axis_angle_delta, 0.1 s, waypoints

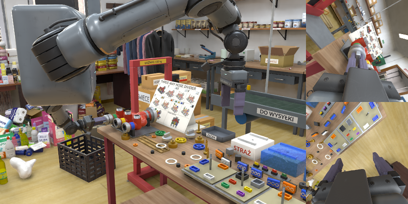R 529 -78 353, 0 0 -100, 0 -100 0, 94. L 69 746 66, 88 48 0, 29 -54 79, 13. Base. Camera 159 -923 606, 13 96 -25, 99 -14 -2

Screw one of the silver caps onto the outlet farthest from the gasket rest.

right position: 0.0 0.0 0.0
left position: 0.1 0.0 0.0; rotation: 0.88 0.48 0.00 18.6; gripper: 0.0
base: 0.0 0.0 0.0
